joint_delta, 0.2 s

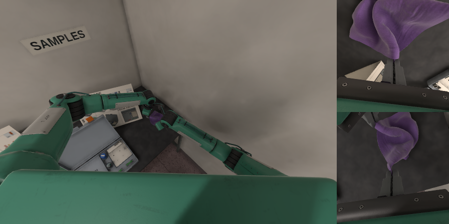R joints 30 11 -59 98 22 -80 24, 529 59 135, 33 26 -91, 61 -79 0, 2. L joints 69 27 -99 80 67 -76 -44, 621 166 113, 3 16 -99, -97 23 1, 2. Torso joints 816. Base. Camera 131 2 819, 60 1 -80, 2 -100 0

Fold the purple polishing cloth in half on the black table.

R511504499533530457485498 L530515472551479498417498 B500500500
